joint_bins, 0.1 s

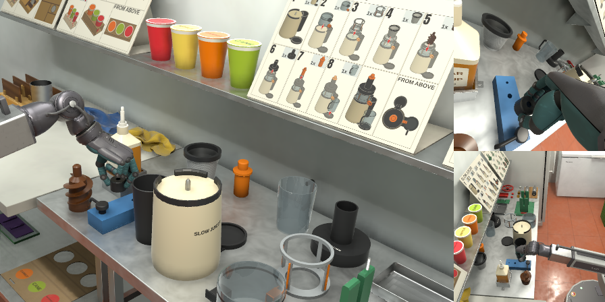R joints 13 101 102 -24 -73 42, 684 -210 101, 0 0 -100, 59 -81 0, 32, tips 15 22 121, 24 70 123, 6 68 123, -8 28 66, -17 30 58. Torso joints 457. Base. Camera -112 -1040 711, 77 49 -41, 56 -83 6

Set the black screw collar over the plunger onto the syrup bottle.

128 136 133 129 121 125 49 128 128 128 128 128 128 128 128 128 128 128 128 128 128 128 128 128 128 128
